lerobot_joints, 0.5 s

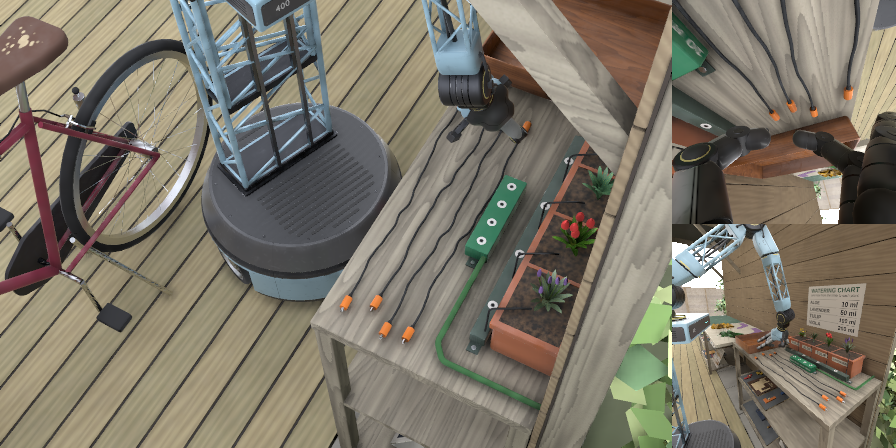R joints -5 45 0 119 -119 -37 -48, 583 191 95, -10 53 -84, -99 3 14, 26, tips 0 -28 158, 30 120 161, 0 21 160, -30 120 161. Torso joints 597. Camera 1364 -739 1506, -47 29 -83, 62 78 -8
{"j1.pos": -4.7, "j2.pos": 45.0, "j3.pos": -0.1, "j4.pos": 118.8, "j5.pos": -118.6, "j6.pos": -37.5, "j7.pos": -48.0, "grip.pos": 17, "thumb_x.pos": 0.0, "thumb_y.pos": -28.4, "thumb_z.pos": 157.7, "index_x.pos": 30.3, "index_y.pos": 120.4, "index_z.pos": 160.8, "middle_x.pos": 0.0, "middle_y.pos": 20.9, "middle_z.pos": 160.0, "ring_x.pos": -30.3, "ring_y.pos": 120.4, "ring_z.pos": 160.8, "t1.pos": 597.3}

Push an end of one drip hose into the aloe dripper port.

{"j1.pos": -21.7, "j2.pos": 47.5, "j3.pos": -6.6, "j4.pos": 114.3, "j5.pos": -136.7, "j6.pos": -34.5, "j7.pos": -42.6, "grip.pos": 13, "thumb_x.pos": 0.0, "thumb_y.pos": -23.1, "thumb_z.pos": 157.6, "index_x.pos": 30.3, "index_y.pos": 123.9, "index_z.pos": 157.3, "middle_x.pos": 0.0, "middle_y.pos": 18.7, "middle_z.pos": 159.3, "ring_x.pos": -30.3, "ring_y.pos": 124.0, "ring_z.pos": 157.3, "t1.pos": 597.3}
